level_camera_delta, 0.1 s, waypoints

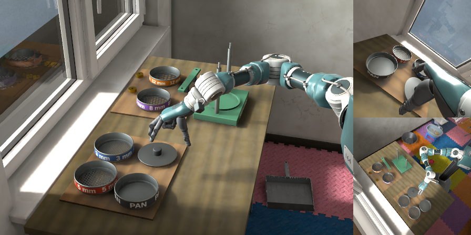R -18 910 1295, -8 99 -10, -98 -6 16, 96, tips 15 -12 123, 23 106 124, 6 106 125, -10 40 66, -21 39 60. Base. Camera 1052, 0 54 84, 100 0 0

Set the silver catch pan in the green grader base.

R476480428508493512500t500500500i499500500m499500500r500500500l500500500 B500500500
